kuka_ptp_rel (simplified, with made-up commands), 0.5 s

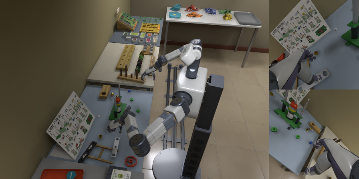R joints 20 98 -39 132 58 -39 37, 420 -355 946, 2 -5 -100, 96 28 0, 81, tips 15 -1 124, 24 95 125, 6 95 125, -10 40 66, -21 39 59. L joints 63 62 -89 122 29 -69 83, 495 255 858, 0 0 -100, -99 -17 0, 60, tips 15 -9 124, 24 -84 126, 6 -84 126, -10 -40 66, -21 -39 59. Torso joints 711. Base. Camera 26 1223 2088, 25 -75 -62, -94 -33 2

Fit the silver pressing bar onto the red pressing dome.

R: PTP_REL {A1 -0.02, A2 -0.06, A3 0.02, A4 -0.09, A5 0.07, A6 0.00, A7 -0.11}
R: GRIP(80.9)
L: PTP_REL {A1 -5.98, A2 7.09, A3 -0.89, A4 -0.90, A5 -5.70, A6 6.85, A7 3.68}
L: GRIP(60.4)
